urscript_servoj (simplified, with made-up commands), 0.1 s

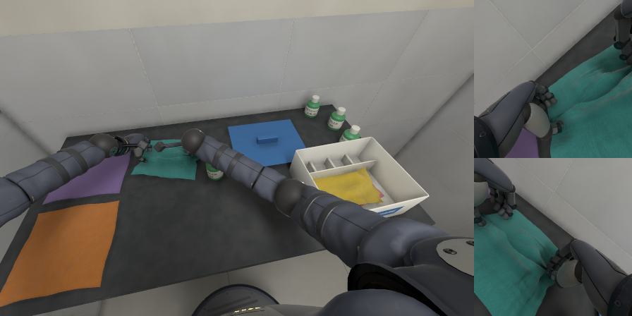R joints 45 1 -49 69 3 -67 51, 664 21 29, 11 6 -99, 99 -2 11, 0, tips 15 41 123, 20 54 125, 4 53 124, -13 50 122, -28 52 109. L joints 70 33 -92 63 62 -30 31, 714 198 17, 10 -8 -99, -96 25 -11, 38, tips 15 -19 123, 21 -72 125, 4 -72 125, -12 -72 122, -28 -74 109. Torso joints 699. Base. Head -15 50. Camera 124 -20 606, 62 -17 -77, -26 -97 0
right: servoj([0.7845, 0.0155, -0.8598, 1.1990, 0.0578, -1.1737, 0.8875])
right: rq_move(255)
right: set_thumb([0.015, 0.041, 0.123])
right: set_index([0.020, 0.054, 0.125])
right: set_middle([0.004, 0.053, 0.124])
right: set_ring([-0.013, 0.050, 0.122])
right: set_little([-0.028, 0.052, 0.109])
left: servoj([1.2237, 0.5807, -1.6027, 1.0982, 1.0778, -0.5201, 0.5342])
left: rq_move(154)
left: set_thumb([0.015, -0.019, 0.123])
left: set_index([0.021, -0.072, 0.125])
left: set_middle([0.004, -0.072, 0.125])
left: set_ring([-0.012, -0.072, 0.122])
left: set_little([-0.028, -0.074, 0.109])
set_torso([0.699])
set_base([0.000, 0.000, 0.0000])
set_head([-0.2636, 0.8734])

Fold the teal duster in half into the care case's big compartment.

right: servoj([0.7853, 0.0148, -0.8598, 1.1976, 0.0580, -1.1736, 0.8873])
right: set_thumb([0.016, 0.049, 0.120])
right: set_index([0.020, 0.047, 0.122])
right: set_middle([0.004, 0.052, 0.123])
left: servoj([1.2201, 0.5808, -1.6038, 1.0966, 1.0760, -0.5182, 0.5355])
left: rq_move(123)
left: set_thumb([0.015, -0.008, 0.124])
left: set_index([0.021, -0.073, 0.125])
left: set_middle([0.004, -0.073, 0.125])
left: set_ring([-0.012, -0.073, 0.122])
left: set_little([-0.028, -0.076, 0.109])
set_base([0.000, 0.000, 0.0005])
